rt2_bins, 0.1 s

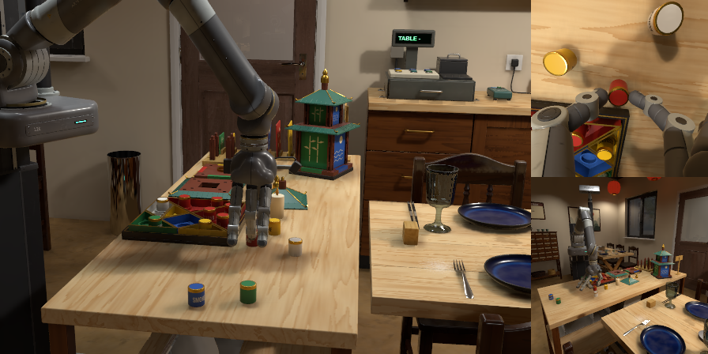R 629 167 44, 0 0 -100, 50 -87 0, 27, tips 0 -28 176, 30 125 157, 0 23 178, -30 124 157. Base. Camera 1417 -949 515, -54 80 -25, 83 56 2

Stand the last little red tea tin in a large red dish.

0 128 128 133 128 128 128 236 128 129 127 128 126 130 128 125 126 128 125 131 128 128 128
